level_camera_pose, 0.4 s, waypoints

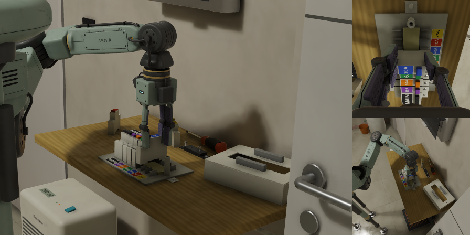R -36 459 1337, 0 100 0, -79 0 -61, 43. Base. Camera 543, 1 29 96, 100 -3 0
R491615584500600500421500439043 B500500500

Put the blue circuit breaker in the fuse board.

R491618584500600500421500439032
